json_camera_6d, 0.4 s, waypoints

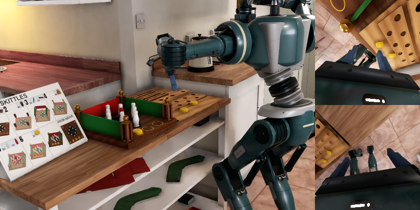R 472 -370 1945, 4 95 30, 89 -17 43, 110. L 76 -86 1634, 23 93 28, 2 -29 96, 57. Base. Camera 1295, -4 -95 -30
{"right": {"position": [0.472, -0.370, 1.945], "rotation": [-0.460, -0.246, 0.853, 0.887, -0.173, 0.428], "gripper": 0.110}, "left": {"position": [0.076, -0.086, 1.634], "rotation": [-0.974, 0.211, 0.082, 0.017, -0.292, 0.956], "gripper": 0.057}, "base": [0.000, 0.000, 0.000]}

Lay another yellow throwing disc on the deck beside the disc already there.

{"right": {"position": [0.472, -0.370, 1.945], "rotation": [-0.460, -0.246, 0.853, 0.887, -0.172, 0.428], "gripper": 0.110}, "left": {"position": [0.121, -0.070, 1.705], "rotation": [-0.950, 0.233, 0.208, 0.133, -0.300, 0.945], "gripper": 0.057}, "base": [0.000, 0.000, 0.000]}
